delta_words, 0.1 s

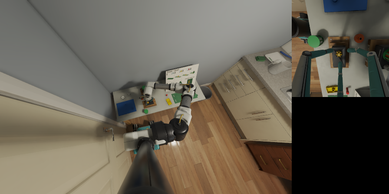R 17 1132 376, 0 100 0, 28 0 96, 55, tips 0 -34 199, 29 17 200, -29 16 199. Camera 1211, 0 93 36, 100 0 0

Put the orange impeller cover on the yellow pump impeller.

R left 37 up 2 away 36 tipaway 6 cw 4 tipleft 4 close 1t500500501i500500500m500500500
